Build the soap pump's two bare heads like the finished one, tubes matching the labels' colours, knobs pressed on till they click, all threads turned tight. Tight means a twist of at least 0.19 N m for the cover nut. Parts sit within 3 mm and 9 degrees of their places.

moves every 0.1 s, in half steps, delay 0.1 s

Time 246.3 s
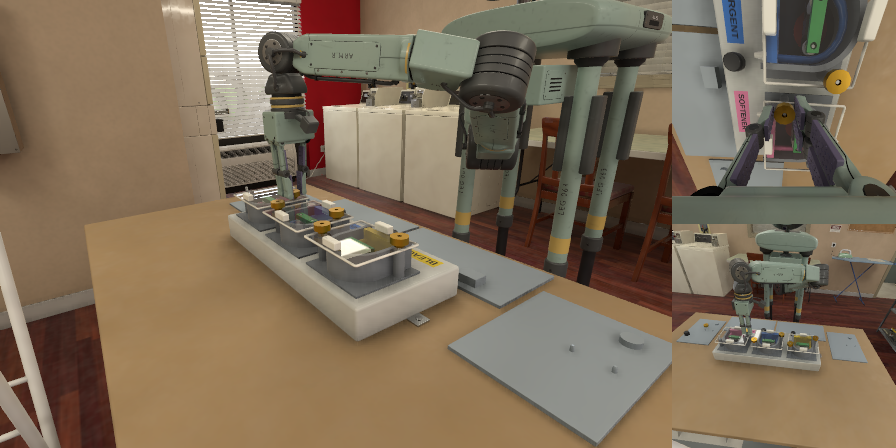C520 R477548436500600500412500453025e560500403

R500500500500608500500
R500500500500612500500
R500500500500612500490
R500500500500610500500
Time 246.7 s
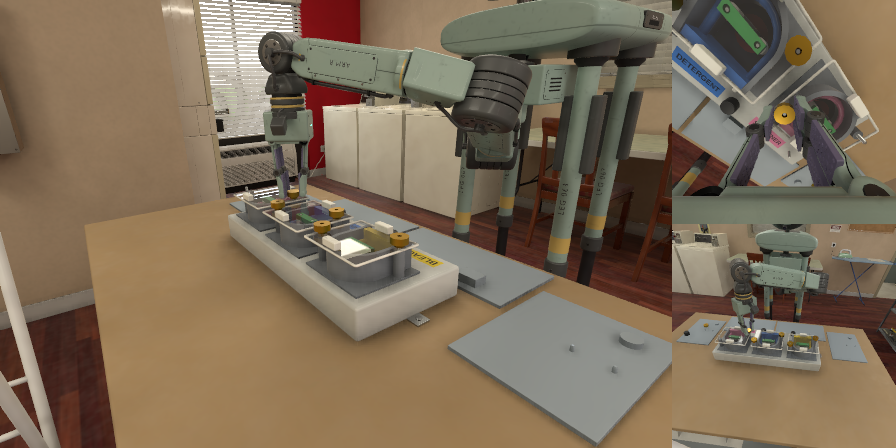C520 R477548436500600500409500542024e557508401

R500500502500612500500e496508499
R500500502500610500500
R500500502500610498500e496506499
R501500502500612498500e500494502
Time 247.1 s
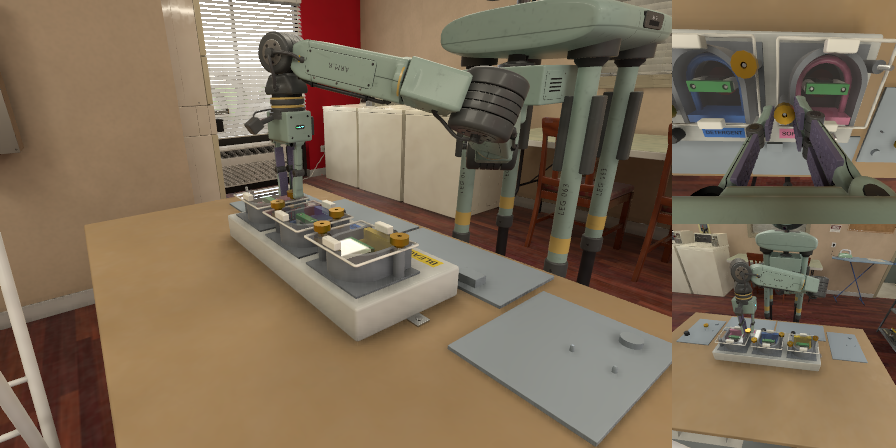C520 R477548436500600500470500596024e557510400

R501500502500610500500
R501500502500610500500e500500500
R501500502500612500500e502496500
R501500502500610500500
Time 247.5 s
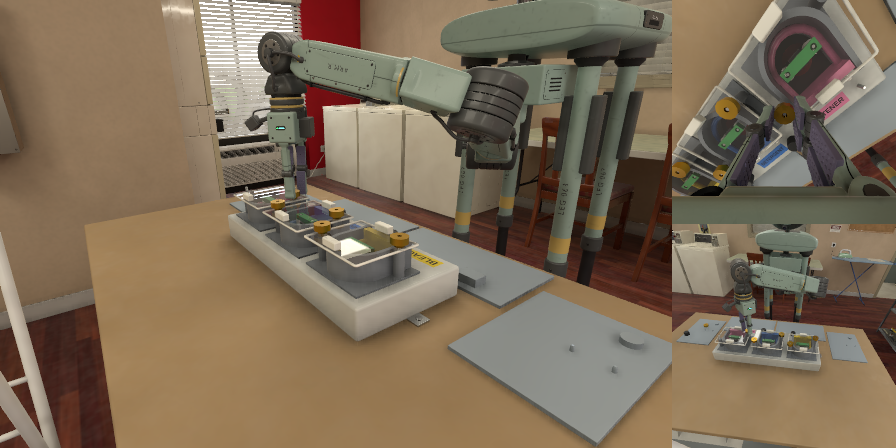C520 R476548436500600500550500587024e557510400

R501500502500612500500e500500500
R501500502500612500500e502496500
R501500502500608500500e504494501
R501500502500612500500e504494501
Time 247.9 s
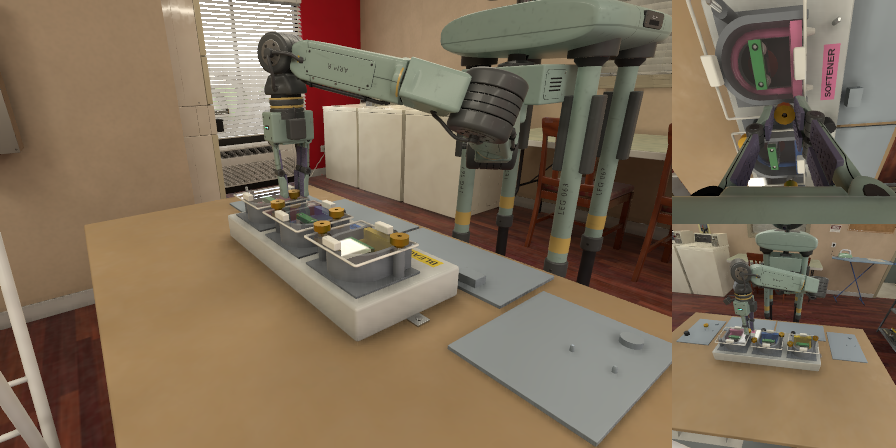C520 R476548436500600500595500532024e557510401

R504500501500612500500
R504500501500612500500e502496500
R502500500500610500500
R502500500500608500500e499508498
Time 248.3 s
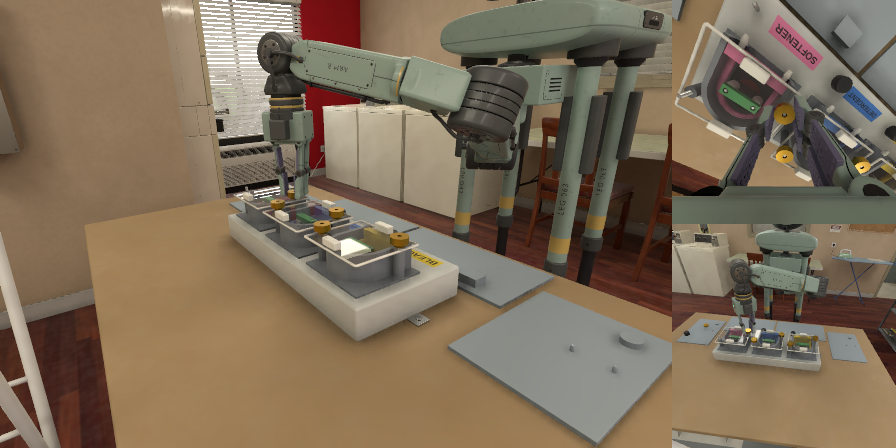C520 R476548436500600500586500450024e556510401

R502500500500610500500e504494501
R502500500500610500500
R502500500500610500500
R502500500500604500500e500498500
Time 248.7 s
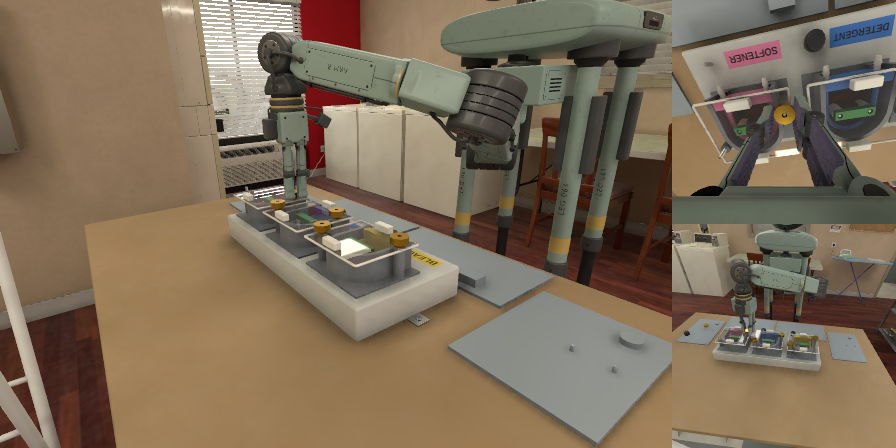C520 R476548436500600500511500401024e556512400

R502500500500588500500e506486501
R502500500500562500500
R502500500500534500500
R502500500500512500500
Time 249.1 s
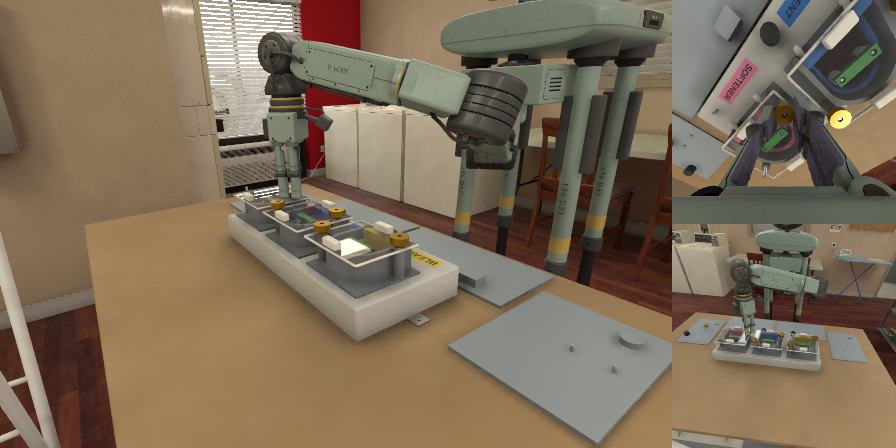C520 R477548436500600500473500404024e556511400

hold
hold
R500500500500478500510
R500500500500452500509
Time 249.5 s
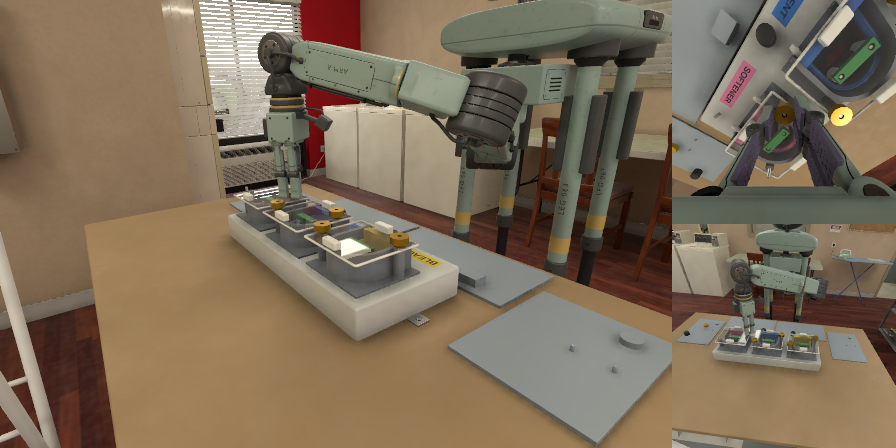C520 R477548436500600500478500403024e556511400

R500500500500424500500
R500500500500406500500
R500500498500398500500
R500500500500396500500
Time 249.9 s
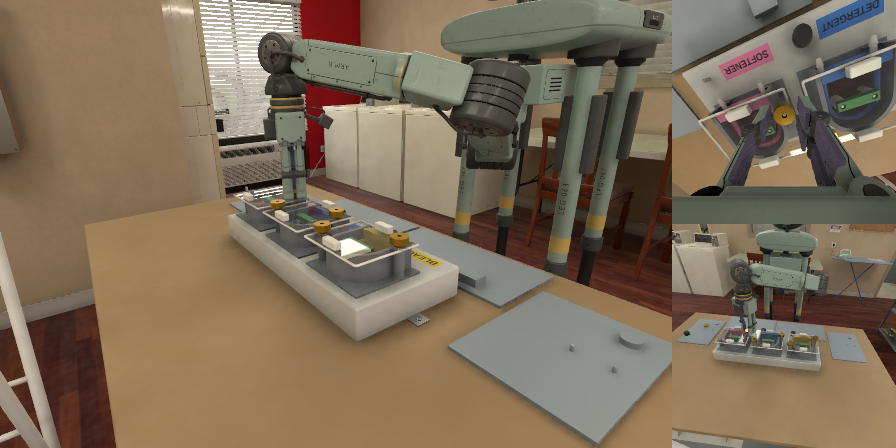C520 R477548436500600500541500409033e558506401

R500500500500396500500e512464511
R500500500500396500500
R500500500500394500500e503492503
R500500500500398500500
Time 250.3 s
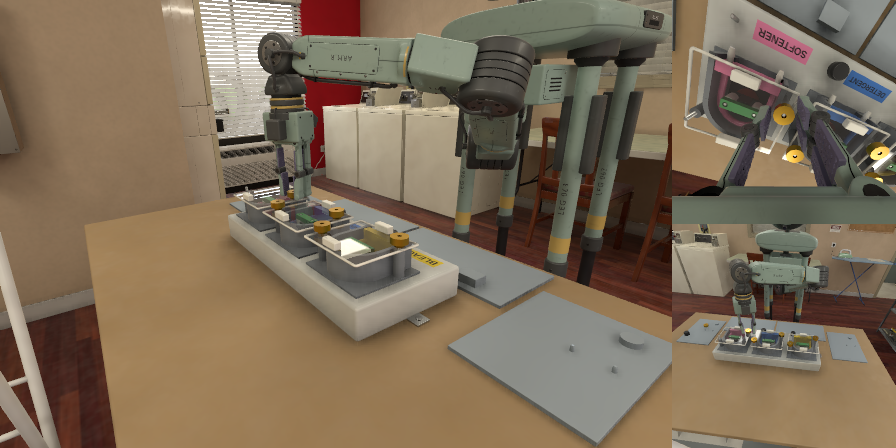C520 R477548436500600500597500474033e560501403

R498500500500396500500e499510496
R500498500500396502500
R500502500500398500500e501508496
R500500500500398500500e500504498
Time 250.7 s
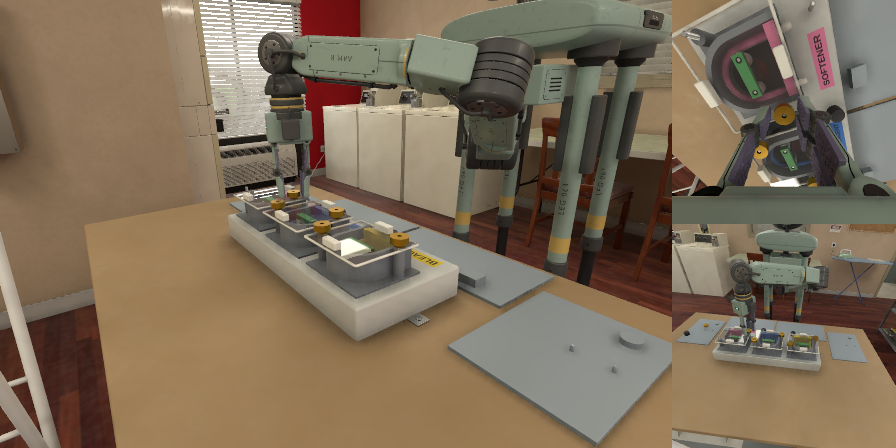C520 R477548436500600500587500550033e559501403

R500500500500396500500e500504498
R500498500500396500500e502500499
R500500500500398500500e502496500
R500500500500396500500e500502500
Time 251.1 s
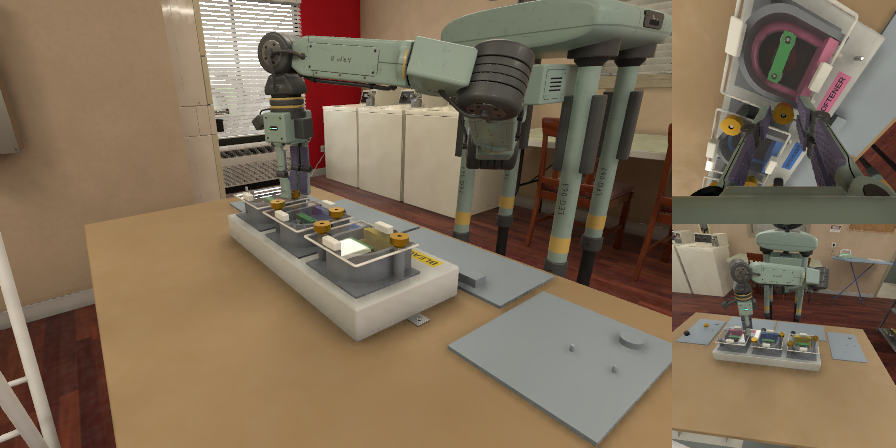C520 R476548436500600500526500596033e559501403

R500500500500398500500
R500500500500396500500e500504498
R500500500500394500500
R500502500500398500500e500502498
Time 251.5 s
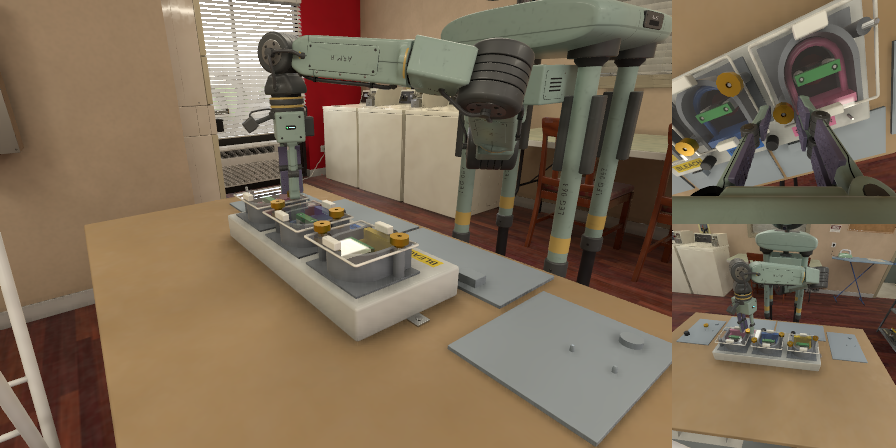C520 R476548436500600500460500592033e560501403

R500500500500396500500e500504498
R500500500500398500500e504496501
R500500498500418500500e500504498
R500500500500446500467e497512495
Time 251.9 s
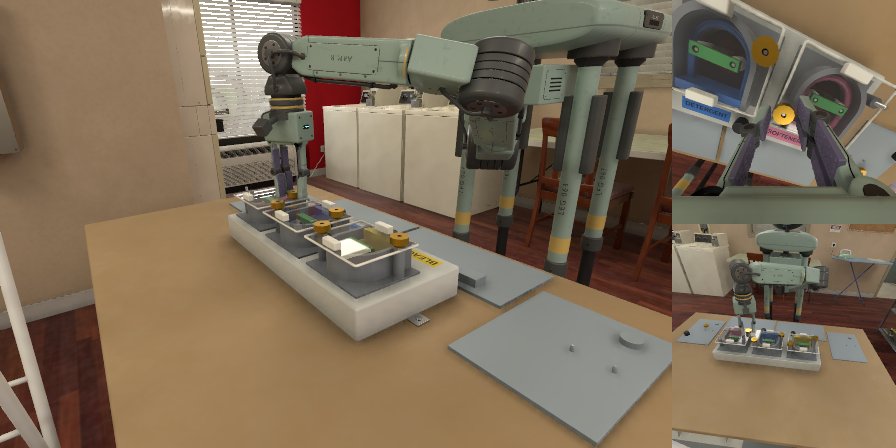C520 R477548436500600500409500542033e560501403

R500502500500494500500
R500500500500538500500
R500498500500576500500
R500500500500600500500
